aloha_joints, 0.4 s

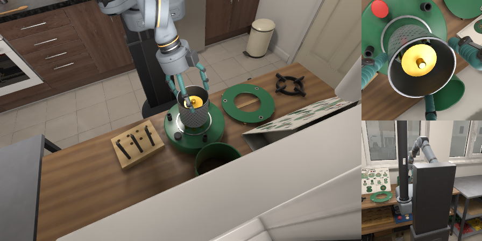R joints 60 -72 43 92 7 35 -18, 610 8 207, 23 20 -95, -16 97 16, 115. Torso joints 823. Base. Camera 1011 -155 687, -56 15 -82, 38 92 -9
[1.046, -1.256, 0.747, 1.604, 0.126, 0.619, -0.318, 0.90, 0.823, 0.000, 0.000, 0.000]

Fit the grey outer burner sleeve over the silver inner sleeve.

[1.063, -1.276, 0.803, 1.611, 0.177, 0.549, -0.335, 0.84, 0.823, 0.000, 0.000, 0.000]
